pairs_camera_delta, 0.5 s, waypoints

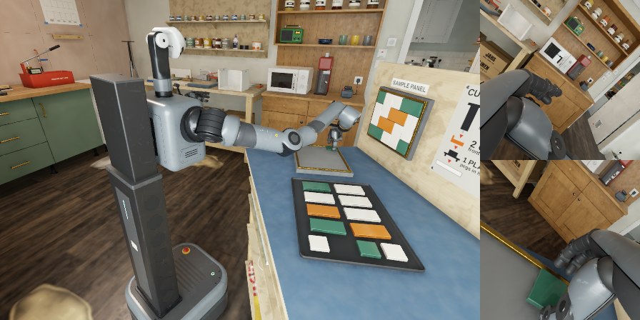R 479 -79 1222, 0 85 52, 15 -51 84, 57, tips 17 10 124, 27 84 125, 6 84 125, -13 40 66. L -198 -363 1381, 98 14 10, 2 51 -86, 96, tips 17 13 122, 29 -106 123, 6 -107 125, -18 -107 121. Base. Camera 509, 2 -89 -45

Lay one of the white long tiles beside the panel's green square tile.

R: position x=+1 y=-13 z=-85 rotation rx=+0.1 ry=+12.4 rz=-19.4 grip=-1 thumb thumb_x=+0 thumb_y=+0 thumb_z=+0 index index_x=+0 index_y=+1 index_z=+0 middle middle_x=+0 middle_y=+0 middle_z=+0 ring ring_x=+0 ring_y=+0 ring_z=+0 | L: position x=+0 y=+0 z=+0 | base forward=+0 left=+0 turn_left=+0.0
